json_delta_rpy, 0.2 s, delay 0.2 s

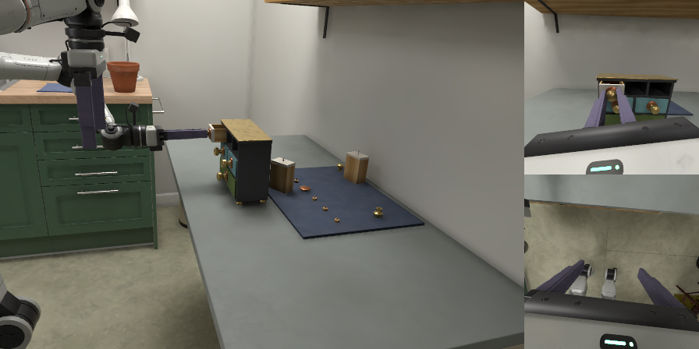R 429 -96 261, 0 0 -100, 0 -100 0, 128. L 679 241 163, 100 7 2, 7 -98 18, 23. Base. Camera 572 -954 497, 23 90 -36, 97 -22 6

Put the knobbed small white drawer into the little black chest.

{"left": {"position": {"x": 12.2, "y": 0.9, "z": 0.1}, "grip": 0.09}}
